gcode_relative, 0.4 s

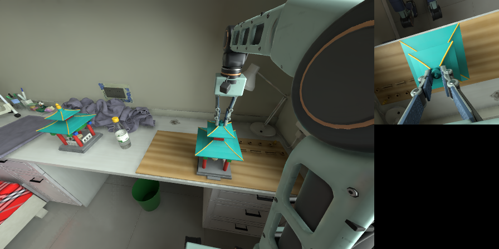R 452 71 293, -1 0 -100, 0 100 0, 21. Base. Camera 6 148 589, 79 12 -59, 15 -99 0

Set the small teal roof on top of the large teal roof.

G91 G1 X4.9 Y4.0 Z-8.8 A-2.3 B2.6 C-0.5 S0.0
